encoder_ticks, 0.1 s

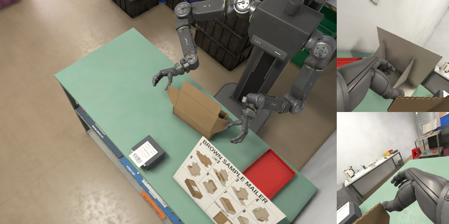R joints 53 60 -72 113 -6 -73 165, 609 -308 969, 88 24 -40, 28 -96 4, 50, tips 13 9 104, 18 72 105, 4 72 106, -11 72 102, -23 73 92. L joints 21 12 -30 111 -26 -65 114, 609 98 969, 78 -47 -41, -54 -84 -7, 52, tips 13 -7 105, 18 -72 106, 3 -72 105, -10 -72 102, -23 -74 91. Torso joints 710. Base. Camera 1203 162 2084, -40 -27 -88, -63 78 4
2649,2734,1231,3329,1983,1213,3928,50,13,9,104,18,72,105,4,72,106,-11,72,102,-23,73,92,2282,2180,1706,3310,1751,1307,3349,52,13,-7,105,18,-72,106,3,-72,105,-10,-72,102,-23,-74,91,710,0,0,2048

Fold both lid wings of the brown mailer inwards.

2607,2771,1262,3360,1965,1291,3905,53,12,6,104,18,72,106,4,72,106,-11,72,102,-23,73,92,2281,2216,1700,3327,1822,1343,3318,52,13,-7,105,18,-72,106,3,-72,105,-10,-72,102,-23,-74,91,711,0,0,2048
